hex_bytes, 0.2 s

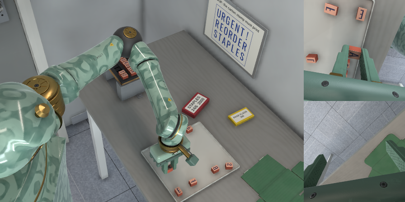R 106 804 143, 0 100 0, 2 0 100, 110. L 57 994 608, 0 100 -1, -87 0 -50, 21. Base. Camera 1066, 0 75 66, 100 0 0

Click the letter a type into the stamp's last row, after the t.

80080080080080080000064473966880A7FD417FFF800800800
